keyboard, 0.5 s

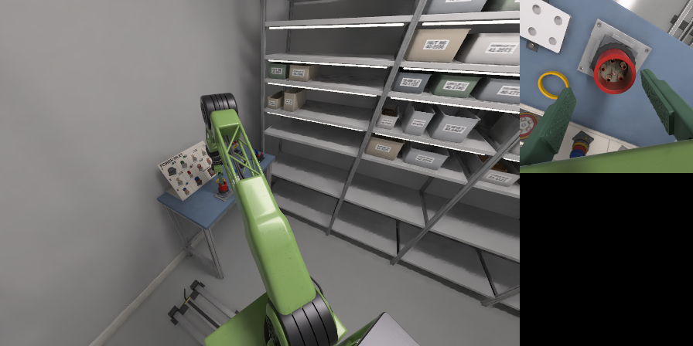R -274 797 965, 6 100 1, 18 0 -98, 82. Base. Camera 939, 0 61 79, 100 0 0

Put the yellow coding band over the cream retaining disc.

> a10 f6 w36 i4 q15 l11
